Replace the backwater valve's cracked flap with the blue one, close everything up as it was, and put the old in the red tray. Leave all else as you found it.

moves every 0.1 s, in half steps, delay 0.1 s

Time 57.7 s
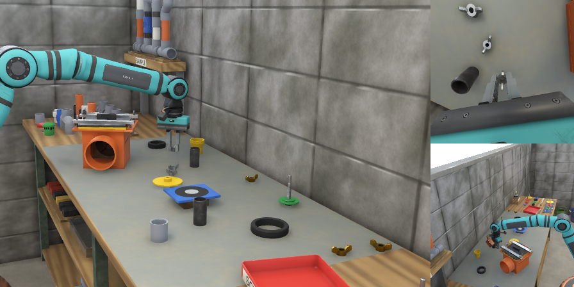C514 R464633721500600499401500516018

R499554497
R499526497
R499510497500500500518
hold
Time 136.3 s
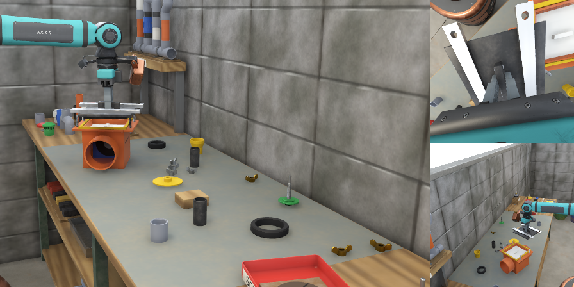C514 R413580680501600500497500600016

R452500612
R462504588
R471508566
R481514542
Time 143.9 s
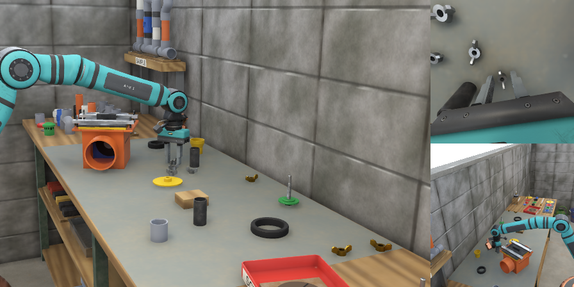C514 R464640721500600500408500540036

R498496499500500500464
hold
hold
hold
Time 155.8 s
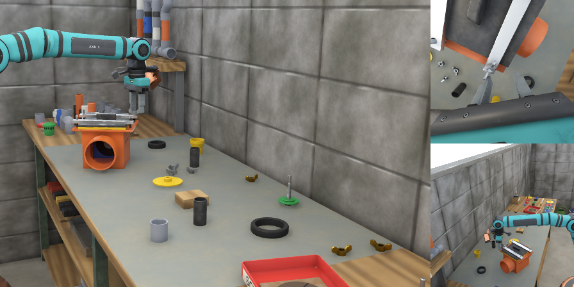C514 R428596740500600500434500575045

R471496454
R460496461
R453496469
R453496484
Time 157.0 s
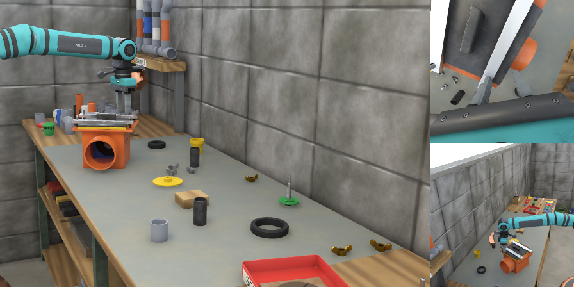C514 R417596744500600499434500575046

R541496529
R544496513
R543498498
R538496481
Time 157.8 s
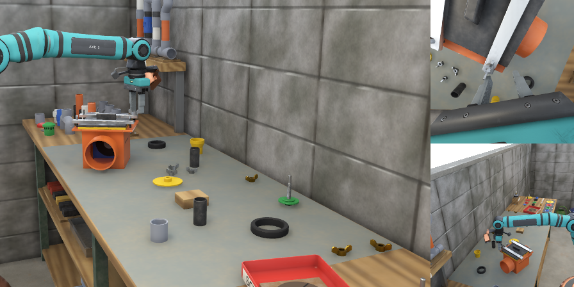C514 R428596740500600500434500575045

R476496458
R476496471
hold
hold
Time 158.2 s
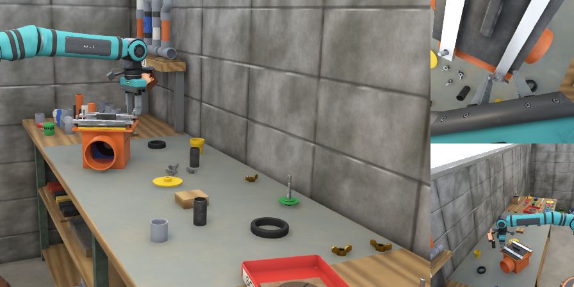C514 R425596736500600500434500575046

hold
R499470496
R507446492500504500490
R536436470500516500500
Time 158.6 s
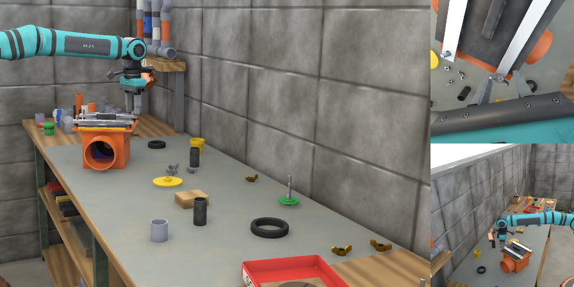C514 R426591735500600500434500576046

R572444444500530500500
R608466418500542500500
R629482400500548500500
R640496393501552498500
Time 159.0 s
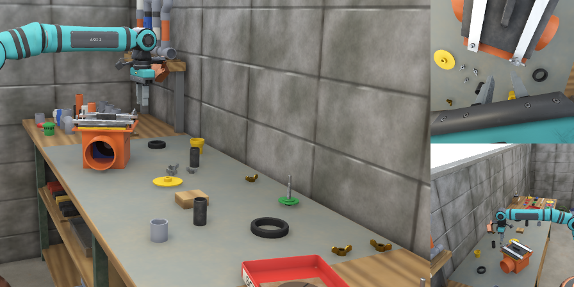C514 R444586722499600500454500589036

R643502390501554498500
R640518391501554498500
R636540396498552499500
R622576406498552499500
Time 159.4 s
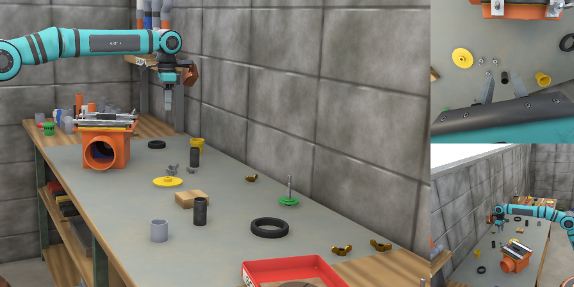C514 R465589707500600501481499598036

R605608419498552499500
R578638438498554499500
R553654457499552497500
R529650476501548498500
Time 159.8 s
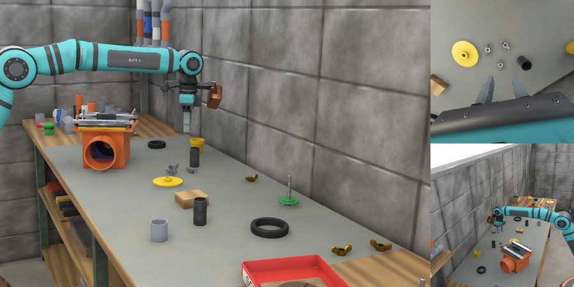C514 R481610695499600500512500599036

R513632487501540498500
R504598495
R499566497500512500500
R499534497
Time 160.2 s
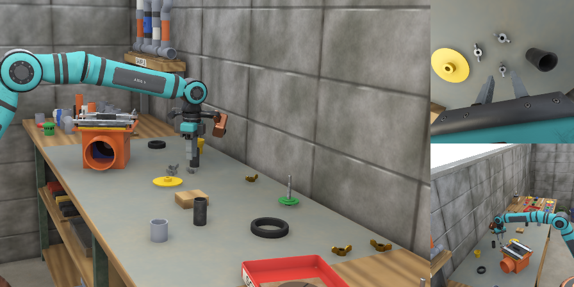C514 R482629694500600500529500596036

hold
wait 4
R498496499
R497496501
hold
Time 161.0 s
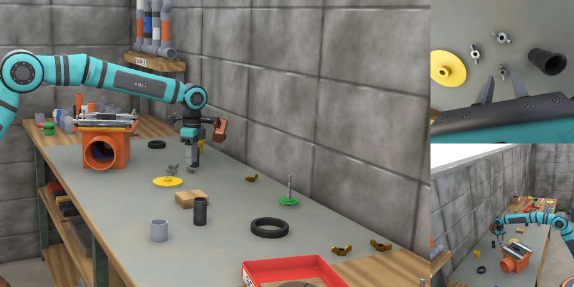C514 R482631694500600500530500595036

hold
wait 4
R499516497500506500500
R499534497499512497500
R501546496499512497500
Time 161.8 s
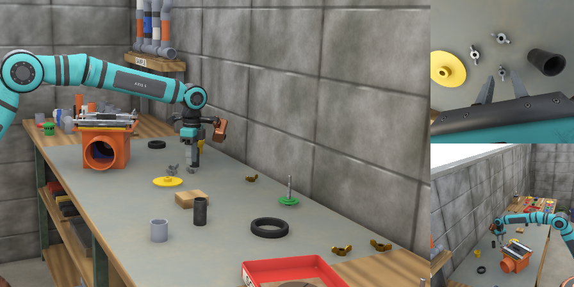C514 R482632694500600500531500595036

R501542498
R499526497
hold
hold
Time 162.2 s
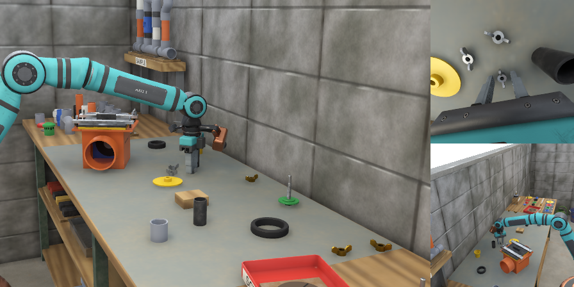C514 R483639694501600500535500594036

hold
R499496497502500501464
hold
hold
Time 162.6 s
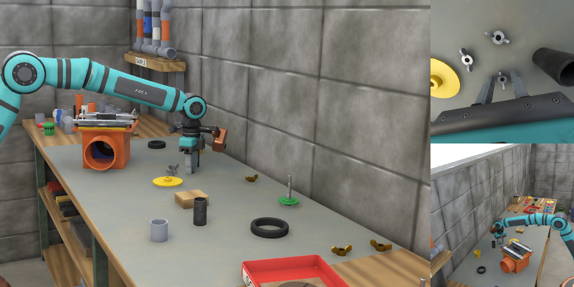C514 R483639694500600500535500594018

R499498497500500500500
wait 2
R498474499
R498444499
R494396500500504500500
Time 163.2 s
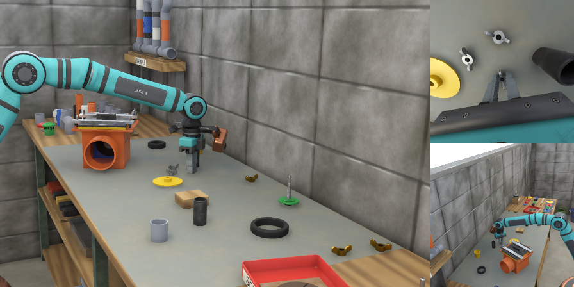C514 R483638694500600500535500594017

R489360501500506500500
R477340507500508500500
R462334513500508500500
R437342523500510500500
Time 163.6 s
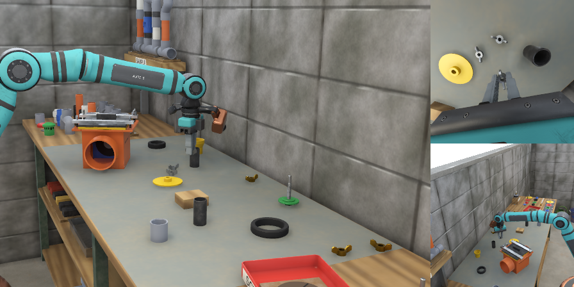C514 R481615694500600500539500592017

R416354531500510500500
R392376539500510500500
R373398546500510500500
R356424553500510500500
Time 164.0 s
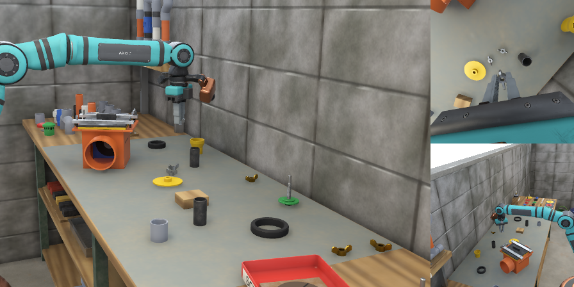C514 R463590701501600500544500590017

R346446556501508503500
R343468559501508503500
R340482560501508503500
R338492559500510500500
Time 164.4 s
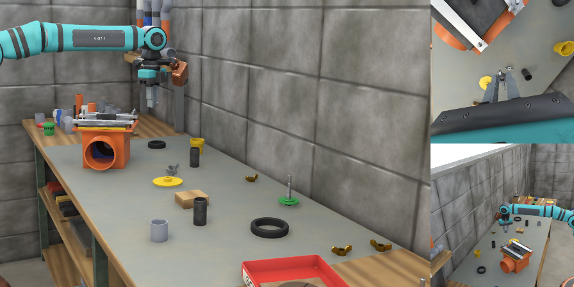C514 R437583711500600500549500587017

R338496559500510500500
R338498559502510501500
R338498561502510501500
R338498561502510501500
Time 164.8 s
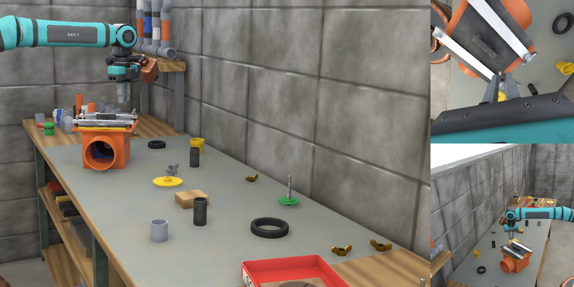C514 R413583720501600500554500584017

R340498560501508503500
R357502553501508503500
R380508544
R418518529500504500500
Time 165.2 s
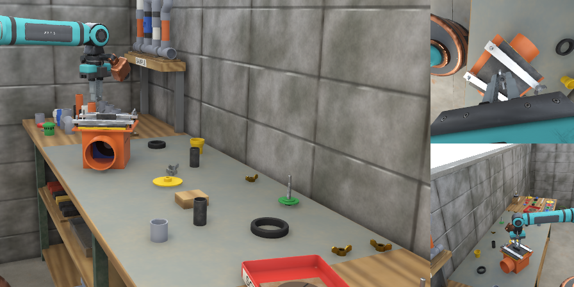C514 R387583730501600500558500582017

R453522516
R479518506
hold
hold
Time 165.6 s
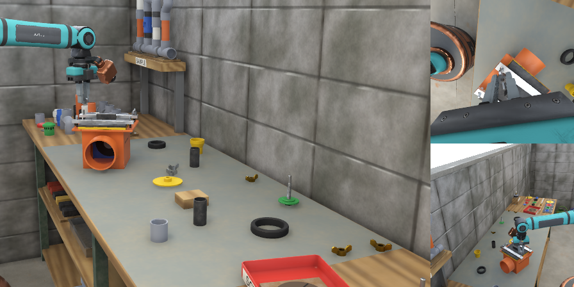C514 R379587734501600500559500581017

hold
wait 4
R498510499
R496524499
R496532499
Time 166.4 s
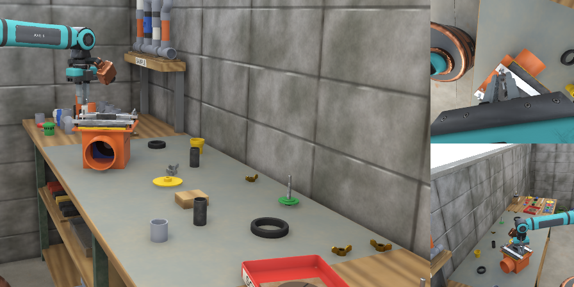C514 R379589734501600500559500581017

R496530499
R496518499
hold
R497502497
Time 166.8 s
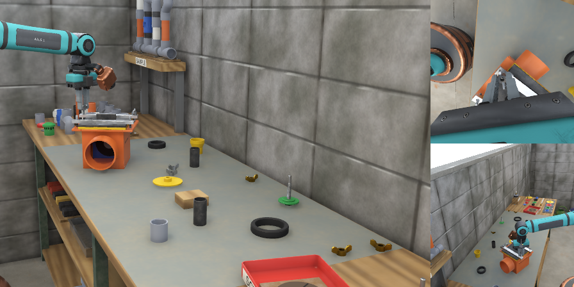C514 R379593734501600500559500581017

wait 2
R499500497
hold
R498500499
hold
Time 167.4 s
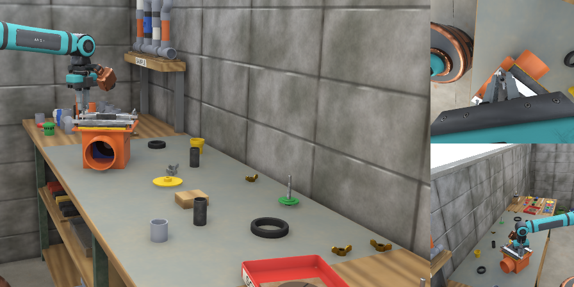C514 R379593734501600500559500581017

R496496499
hold
R494496498
hold
R495496496
R496496494
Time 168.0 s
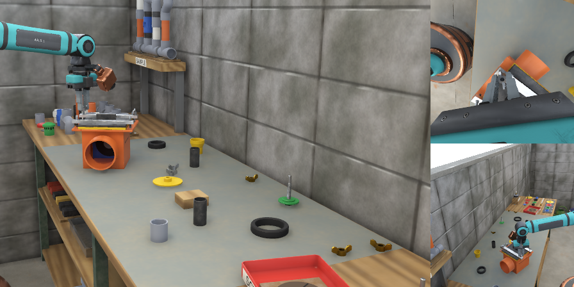C514 R379593734501600500559500581017

R497496495
R499496496
R501496498
hold
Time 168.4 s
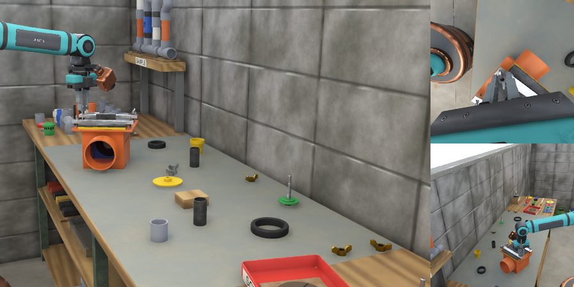C514 R379593734501600500559500581017

R500498500
R496500499
hold
hold
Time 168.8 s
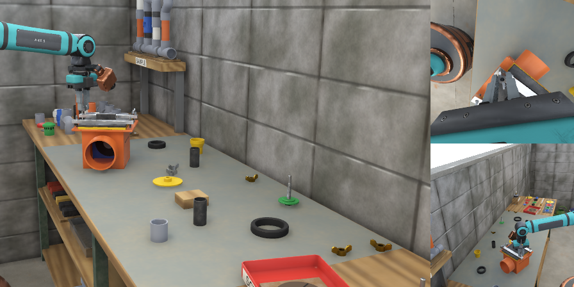C514 R379593734501600500559500581017

hold
R499506497
R499514497500506500500
R498514499500538500500
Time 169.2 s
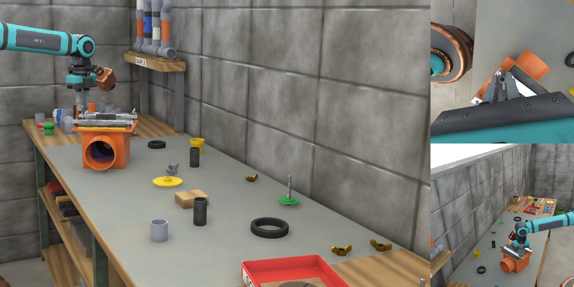C514 R379595734501600500561500580017

R498508499502574501500
R498502499500604500500
R498502499500618500500
R498502499500622500500
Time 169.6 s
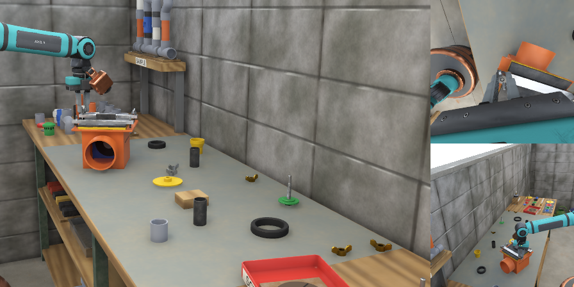C514 R379595734500600500591500541017

R498502499500614500529
R498502499500580500500
hold
R497498497
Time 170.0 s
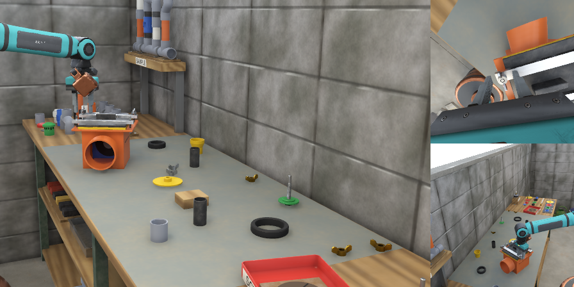C514 R379596734500600499599500490046

R497496495502496501500
R499494496500462500500
R499492502500424500500
R495492526500396500500
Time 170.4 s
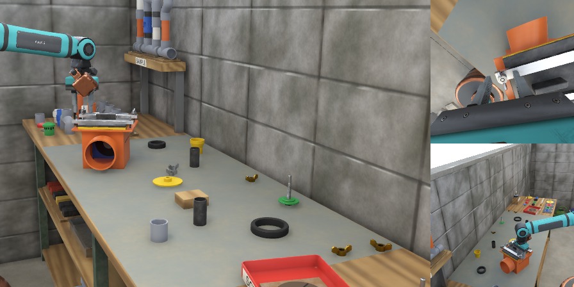C514 R379595734500600499599500516046

R492494548500392500500
R500496555500422500500
R514498547500458500500
R529498533
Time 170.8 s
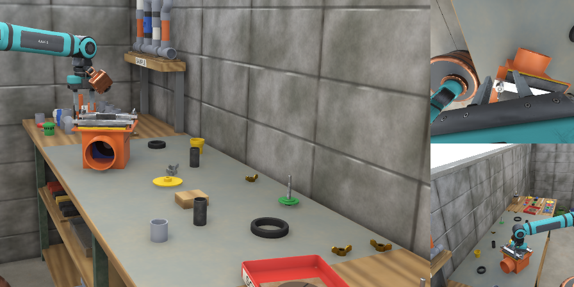C514 R380595743500600499583500555046

R536498518
R541498503
R542498487
R542498470
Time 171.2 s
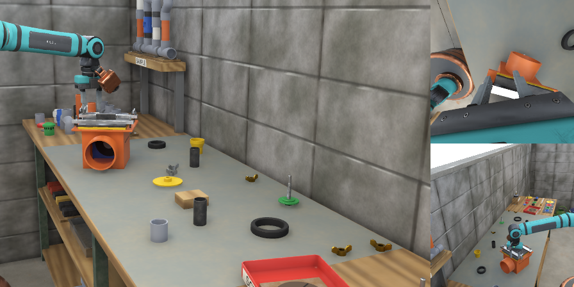C514 R387595743500600499583500556046

R535498459
R525498451
R512496447
R495496452
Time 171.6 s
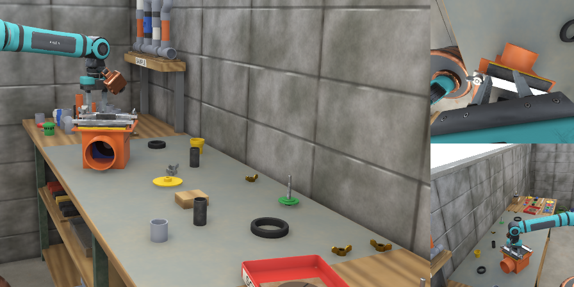C514 R391595737500600500583500555045

R479496461
R479496476
hold
hold
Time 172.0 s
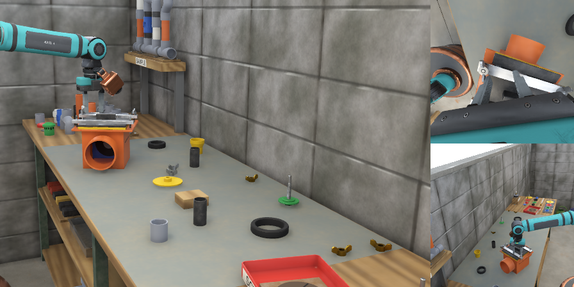C514 R389595732500600500583500555045

hold
hold
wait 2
R484498490
R469498485
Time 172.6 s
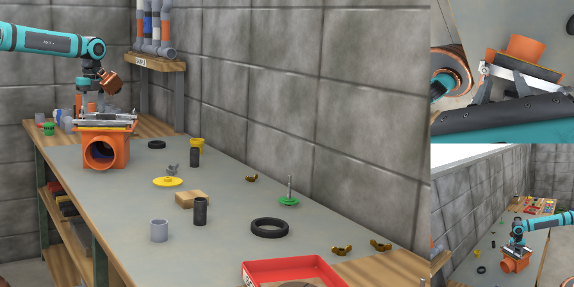C514 R388595732500600500583500555045

R456498494
R450498511
R454498531
R462498544
